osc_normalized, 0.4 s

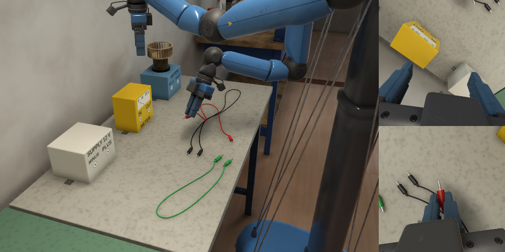R 449 -101 109, 37 32 -87, 65 -76 0, 12. L 625 -125 355, 2 -1 -100, -21 98 -2, 94. Base. Camera 400 1096 733, 4 -87 -49, -100 -4 -1

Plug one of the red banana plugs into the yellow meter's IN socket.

[0.183, -0.030, -0.005, 0.002, -0.001, -0.455, 1.00, 0.000, 0.000, 0.000, 0.000, 0.000, 0.000, -1.00, 0.000, 0.000, 0.000]
